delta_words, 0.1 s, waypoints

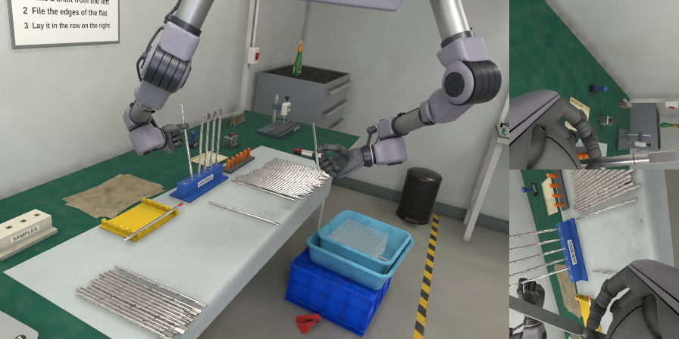R 221 394 1151, -96 -23 -18, -29 84 45, 0, tips 16 34 109, 21 52 110, 5 45 62, -12 43 55, -28 40 51. L -179 415 1332, 72 -21 67, 45 -60 -67, 0, tips 15 -36 108, 21 -52 109, 5 -45 63, -12 -43 56, -28 -41 51. Base. Camera 646, 4 38 93, 99 -11 0

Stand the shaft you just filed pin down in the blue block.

R right 1 up 1 open 1t504513493i499489493m500500500r500500501l500500501 L right 11 down 5 near 3 tipaway 0t504491496i499510492m500500500r500500500l500501500 B500500500
